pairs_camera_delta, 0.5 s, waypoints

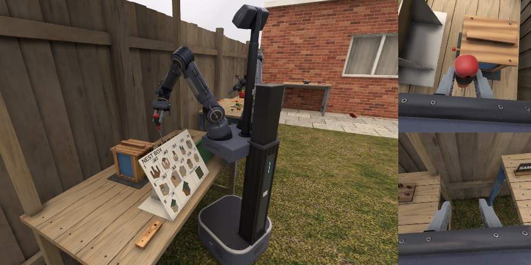R 292 -380 1792, -69 48 54, 44 -32 84, 50. L -254 -74 1137, -21 95 -22, -93 -13 34, 33. Base. Camera 641, 0 -94 -35

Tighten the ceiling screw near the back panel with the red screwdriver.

R: position x=+1 y=-1 z=+0 rotation rx=+0.1 ry=+0.5 rz=-0.2 | L: position x=-37 y=-26 z=-76 rotation rx=-13.0 ry=-5.9 rz=+2.8 grip=-33 | base forward=+0 left=+0 turn_left=+0.0
